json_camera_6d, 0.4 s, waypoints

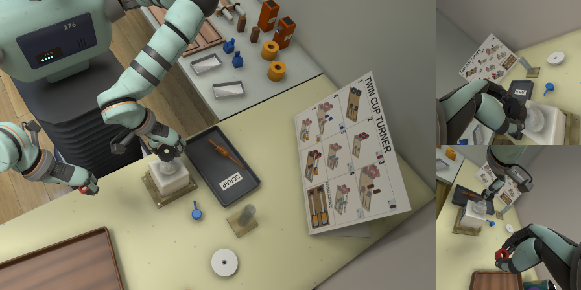R -305 96 745, -10 48 87, 98 20 0, 18, tips 13 23 105, 18 54 105, 4 53 105. L -130 18 846, -10 48 87, -99 -6 -8, 38, tips 13 -11 104, 18 -62 106, 3 -62 105. Base. Camera 973, 10 -48 -87
{"right": {"position": [-0.305, 0.096, 0.745], "rotation": [0.171, -0.856, 0.488, 0.980, 0.198, 0.004], "gripper": 0.018, "thumb": [0.013, 0.023, 0.105], "index": [0.018, 0.054, 0.105], "middle": [0.004, 0.053, 0.105]}, "left": {"position": [-0.130, 0.018, 0.846], "rotation": [-0.009, 0.876, -0.482, -0.995, -0.056, -0.083], "gripper": 0.038, "thumb": [0.013, -0.011, 0.104], "index": [0.018, -0.062, 0.106], "middle": [0.003, -0.062, 0.105]}, "base": [0.000, 0.000, 0.000]}

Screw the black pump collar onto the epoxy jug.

{"right": {"position": [-0.306, 0.096, 0.745], "rotation": [0.171, -0.856, 0.488, 0.980, 0.197, 0.002], "gripper": 0.002, "thumb": [0.014, 0.032, 0.103], "index": [0.018, 0.048, 0.104], "middle": [0.004, 0.050, 0.104]}, "left": {"position": [-0.130, 0.021, 0.853], "rotation": [0.080, 0.879, -0.471, -0.992, 0.023, -0.126], "gripper": 0.023, "thumb": [0.013, -0.025, 0.102], "index": [0.018, -0.054, 0.104], "middle": [0.004, -0.056, 0.103]}, "base": [0.000, 0.000, 0.000]}
